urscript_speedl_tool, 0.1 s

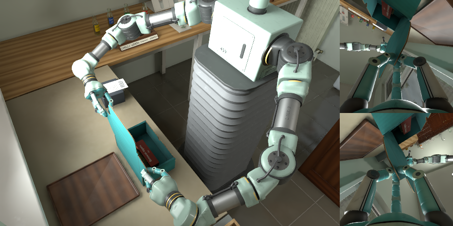R -245 804 700, 49 34 -80, 58 -81 1, 0, tips 0 -7 146, 8 5 147, -6 2 146. L -59 798 425, -56 35 75, -23 81 -54, 0, tips 0 8 146, 8 -5 147, -6 -2 146. Base. Camera 989, 2 75 66, 100 -2 0

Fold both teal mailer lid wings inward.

speedl(in_tool([0.036, 0.022, 0.002, 0.33, -0.55, 0.20]), a=5) # right
rq_move(237) # right
set_thumb([0.000, 0.000, 0.000]) # right
set_index([0.000, 0.000, 0.000]) # right
set_middle([0.000, 0.000, 0.000]) # right
speedl(in_tool([0.035, -0.021, -0.004, -0.29, -0.50, -0.22]), a=5) # left
rq_move(238) # left
set_thumb([0.000, 0.000, 0.000]) # left
set_index([0.008, 0.008, -0.012]) # left
set_middle([0.000, 0.000, 0.000]) # left
set_base([0.000, 0.000, 0.00])
